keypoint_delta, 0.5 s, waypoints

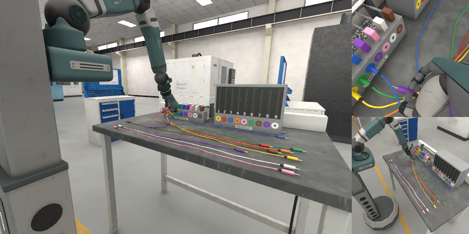R -38 166 1046, -24 65 72, 73 61 -31, 1, tips 19 34 106, 19 56 107, 6 45 63. Base. Camera 260, 0 20 98, 100 0 0

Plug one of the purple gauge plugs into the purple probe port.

R552544531527500508516497506t501506497i501494496m500500500 B500500500
